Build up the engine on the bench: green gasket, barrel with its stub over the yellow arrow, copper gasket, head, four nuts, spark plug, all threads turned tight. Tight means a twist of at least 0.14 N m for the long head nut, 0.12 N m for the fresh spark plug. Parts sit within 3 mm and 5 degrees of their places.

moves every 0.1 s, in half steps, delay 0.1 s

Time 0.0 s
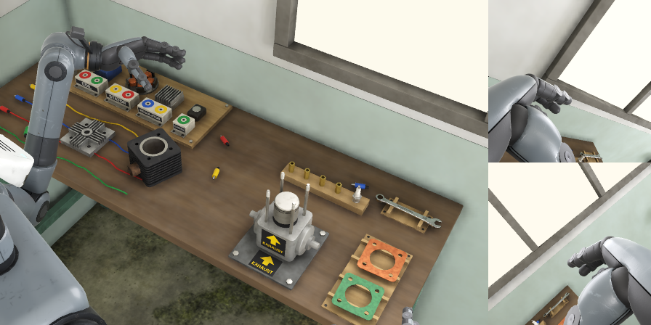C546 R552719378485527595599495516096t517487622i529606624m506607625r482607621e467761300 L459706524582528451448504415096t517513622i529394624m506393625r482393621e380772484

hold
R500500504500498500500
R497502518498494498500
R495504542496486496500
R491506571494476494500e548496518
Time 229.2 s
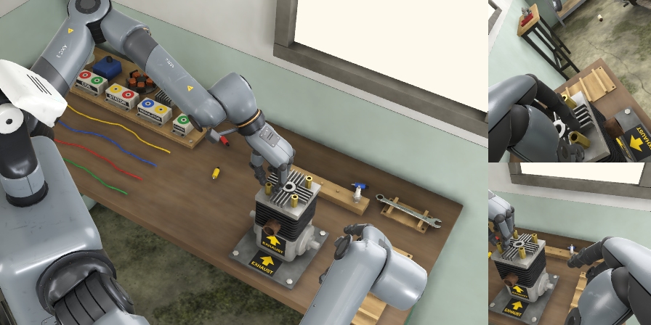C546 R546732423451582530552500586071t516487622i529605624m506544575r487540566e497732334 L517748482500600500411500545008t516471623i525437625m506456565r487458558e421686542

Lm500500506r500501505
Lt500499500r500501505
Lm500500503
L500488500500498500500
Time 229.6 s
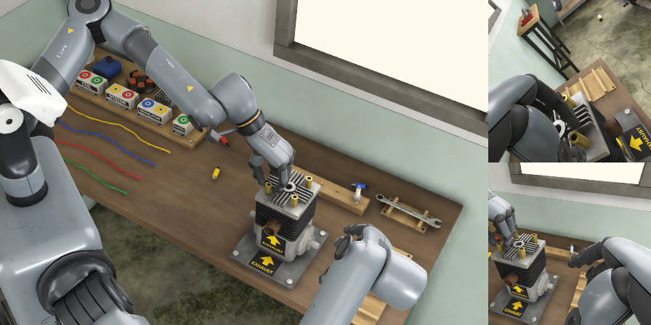C546 R546732423451582530552500586071t516487622i529605624m506544575r487540566e497732334 L517748482500600500411500545011t517473623i525435625m506456573r487459565e421686542

L502476500500496500500
L510474503500474500500
L523478506500448500500e515476483
L531486506500436502500
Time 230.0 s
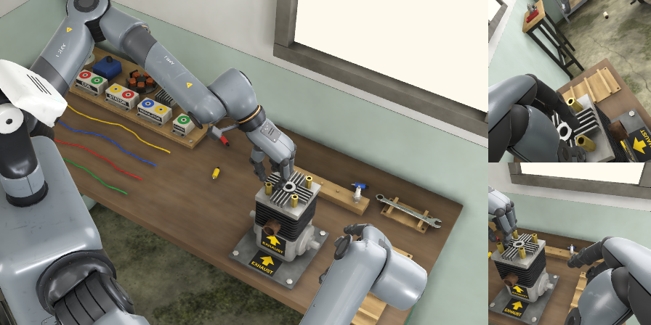C546 R546732423451582530552500586071t516487622i529605624m506544575r487540566e497732334 L518744482500600500407500537010t517473623i525435625m506456574r487460566e421684541

L535494505500432500500
L533500505500430500500
L533500507500430500500
L533500507502430500500e553486456
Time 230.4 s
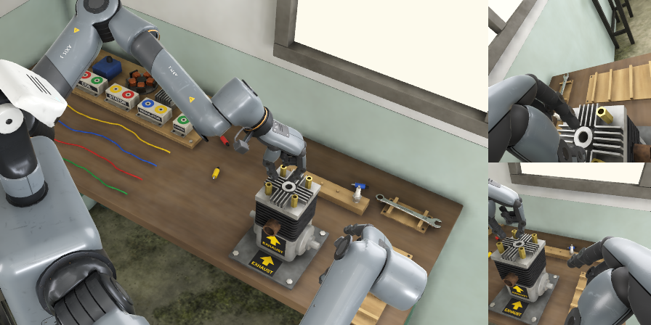C546 R546732423451582530552500586071t516487622i529605624m506544575r487540566e497732334 L525743483499600500401499486010t517473623i525435625m506456574r487460566e429681536

L531502506502430500500e554484448
L531500506500432500500e556492444
L531502506500432500500e556500442
L529510506502436500500e554506442
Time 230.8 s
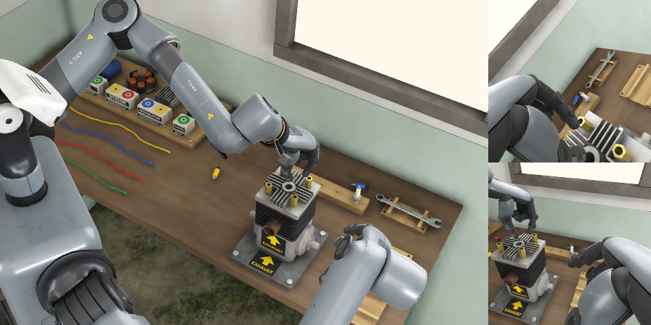C546 R546732423451582530552500586071t516487622i529605624m506544575r487540566e497732334 L531743485500600500418500443010t517473623i525435625m506456574r487460566e441679525

L525522506502446500500e548514448
L514526503500466500500
L504524502
L500514502
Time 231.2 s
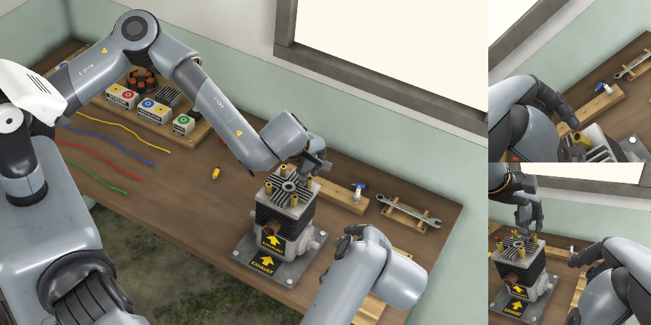C546 R546732423451582530552500586071t516487622i529605624m506544575r487540566e497732334 L537746486500600500452500412010t517473623i525435625m506456574r487460566e450681515

hold
hold
L500500498500500500500
hold
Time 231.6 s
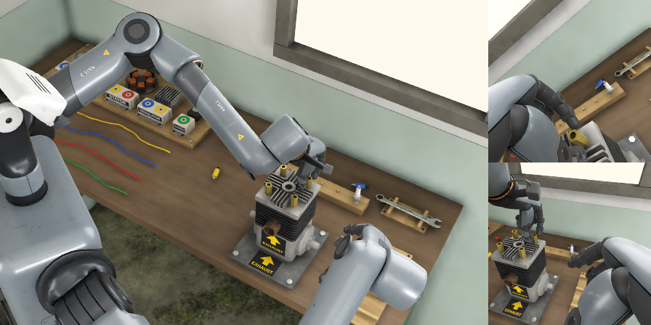C546 R545732423451582530552500586071t516487622i529605624m506544575r487540566e497732334 L537748487500600500452500412010t517473623i525435625m506456574r487460566e451682515

Lt500498500i500501500
L498498502500496500500t500496500i500504500
L498498504500492500500t500496500
Lt500496500i500504500
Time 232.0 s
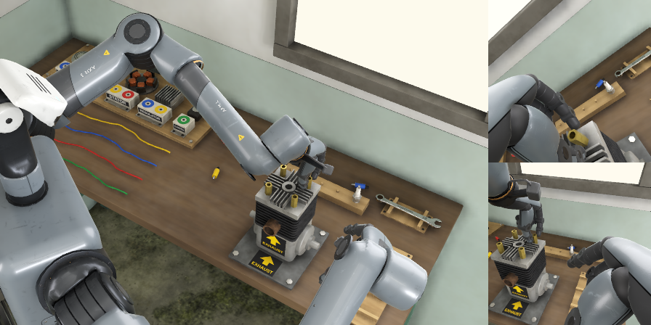C546 R546732423451582530552500586071t516487622i529605624m506544575r487540566e497732334 L537748487500600500453500412008t517471623i525437625m506456574r487460566e451682515

Lt500496500i500504500
Lt500496500i500504500
Lt500501500
Lt501493498i500507497r500500499
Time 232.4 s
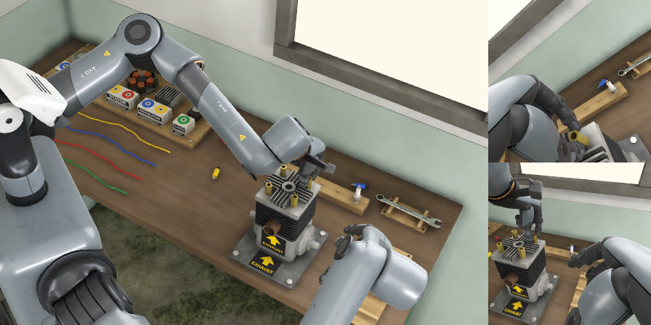C546 R546732423451582530552500586071t516487622i529605624m506544575r487540566e497732334 L537748487500600500455500410002t517467624i525441625m506456574r487460566e451682514

L500500500500512500500t502481493i498518492m500500497r500500497
L500500500500526500500t504470486i498528484
L500498502500522500500t505466483i497532481m500500497r500500497
L498498502500510500500m500500497r500500497
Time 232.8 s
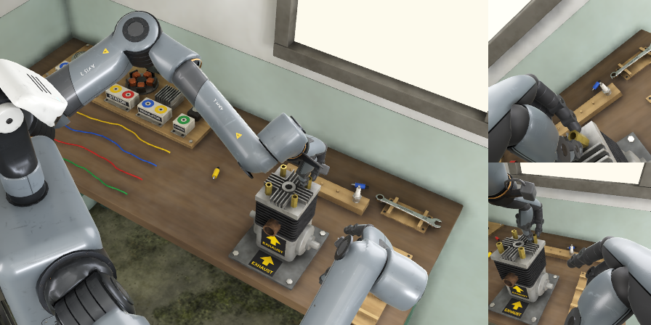C546 R546732423451582530552500586071t516487622i529605624m506544575r487540566e497732334 L538748487500600500445500416000t516464623i524443624m506456572r487460564e450682517

Lm500500497r500500497
L498498502m500500497r500500497
L498498502t508468484m500500497r500500497
hold
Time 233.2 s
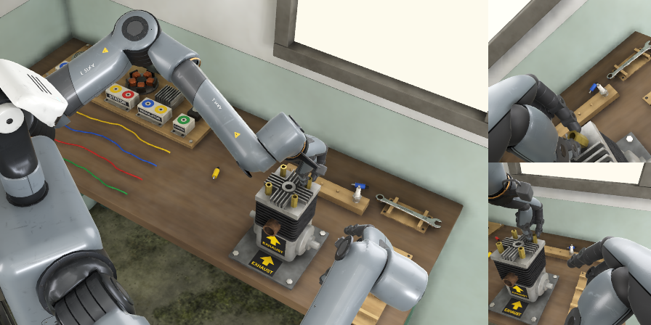C546 R546732423451582530552500586071t516487622i529605624m506544575r487540566e497732334 L538748487500600500443500418000t514464622i524443624m506456568r487459560e449682517

L498498502500516500500m500500497r500499498
L500498504500534500500
L500498504500544498500e474496530
L500498504500544498500t509468484m500499498r500499499
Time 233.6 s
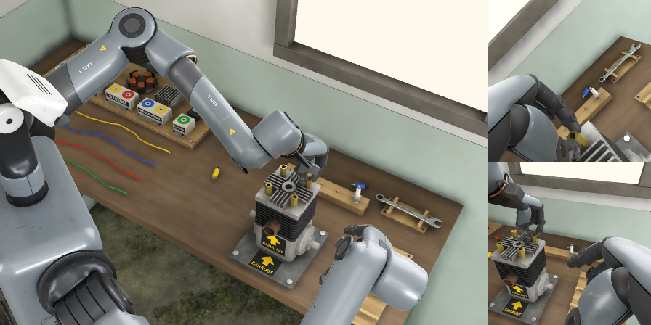C546 R546732423451582530552500586071t516487622i529605624m506544575r487540566e497732334 L538748487500600500431500428000t514464622i524443624m506456565r487459558e448682520

L500498504500530500500
hold
hold
hold
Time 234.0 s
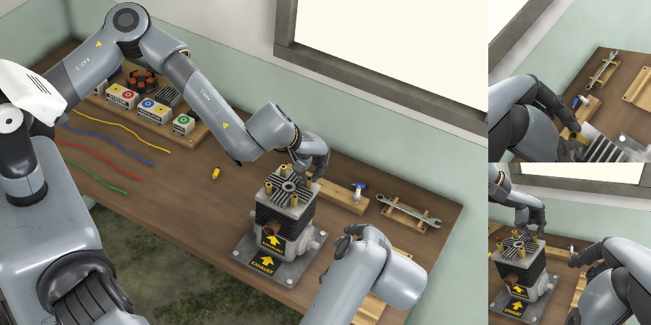C546 R546732423451582530552500586071t516487622i529605624m506544575r487540566e497732334 L538748487500600501419500441000t516465623i524443624m506455563r486458557e444682524

L502498502498520500500
L502498502498534500500
L500498502500524498500
hold
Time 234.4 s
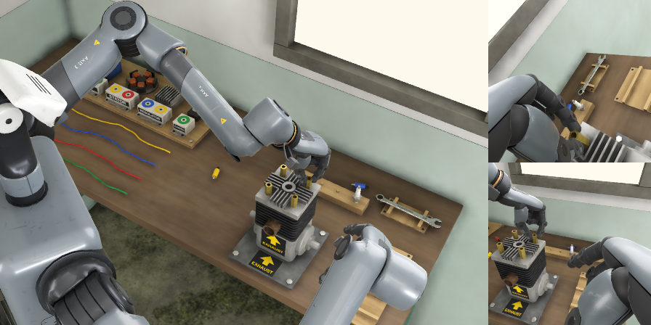C546 R545732423451582530552500586071t516487622i529605624m506544575r487540566e497732334 L538748487500600500412500453000t517465623i524443624m506455563r486458557e442683527

L502498500500502500500
hold
Lt505471487i498528485
Lt502487496i499512495
Lt500501500i500499500
